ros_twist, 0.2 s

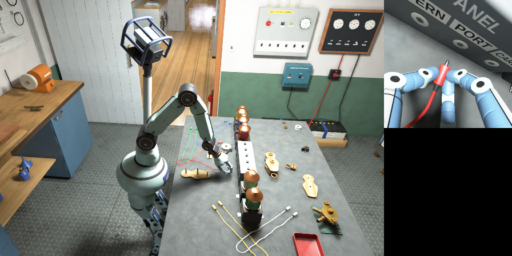R 497 14 36, 57 -6 -82, -2 -100 6, 6, tips 0 -23 146, 6 1 147, -4 2 146. Base. Camera 352 -1206 1196, -7 82 -57, 100 9 1

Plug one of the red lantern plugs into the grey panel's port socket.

twist: {linear: {x: 0.004, y: -0.011, z: 0.037}, angular: {x: 0.00, y: -0.02, z: -0.13}}
gripper: {position: 0.013}
thumb: {thumb_x: 0.000, thumb_y: 0.000, thumb_z: 0.000}
index: {index_x: 0.000, index_y: 0.000, index_z: 0.000}
middle: {middle_x: -0.002, middle_y: 0.000, middle_z: 0.006}
cmd_vel: {linear: {x: 0.000, y: 0.000}, angular: {z: 0.00}}
